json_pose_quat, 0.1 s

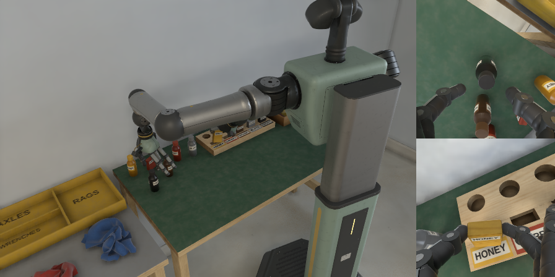R 500 255 99, 69 16 -70, -2 -97 -24, 39, tips 0 -30 145, 23 84 143, 0 27 146, -23 77 146. L 342 629 136, 0 1 -100, 78 62 0, 51, tips 0 35 145, 23 -101 131, 0 -33 147, -23 -103 129. Base. Camera -879 807 1083, 78 -28 -57, -37 -93 -6
{"right": {"position": [0.500, 0.255, 0.099], "rotation": [0.107, -0.922, 0.052, -0.369], "gripper": 0.039, "thumb": [0.000, -0.030, 0.145], "index": [0.023, 0.084, 0.143], "middle": [0.000, 0.027, 0.146], "ring": [-0.023, 0.077, 0.146]}, "left": {"position": [0.342, 0.629, 0.136], "rotation": [0.002, -0.434, -0.901, -0.003], "gripper": 0.051, "thumb": [0.000, 0.035, 0.145], "index": [0.023, -0.101, 0.131], "middle": [0.000, -0.033, 0.147], "ring": [-0.023, -0.103, 0.129]}, "base": [0.000, 0.000, 0.000]}

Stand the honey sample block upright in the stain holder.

{"right": {"position": [0.501, 0.257, 0.098], "rotation": [0.101, -0.917, 0.024, -0.386], "gripper": 0.025, "thumb": [0.000, -0.014, 0.141], "index": [0.023, 0.089, 0.139], "middle": [0.000, 0.004, 0.139]}, "left": {"position": [0.341, 0.629, 0.136], "index": [0.023, -0.103, 0.128], "ring": [-0.023, -0.103, 0.128]}}
